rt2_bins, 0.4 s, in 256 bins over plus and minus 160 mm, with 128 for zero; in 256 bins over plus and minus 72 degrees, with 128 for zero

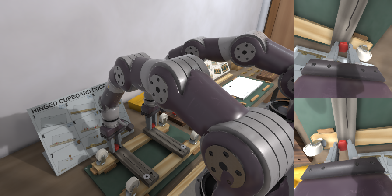R 571 -112 65, 0 0 -100, -9 100 0, 29. L 573 113 65, 0 0 -100, -14 99 0, 29. Base. Camera 8 439 636, 65 -60 -47, -69 -72 -3

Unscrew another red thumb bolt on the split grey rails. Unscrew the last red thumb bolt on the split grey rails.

0 128 128 128 127 128 216 255 128 128 128 128 127 218 254 128 128 128
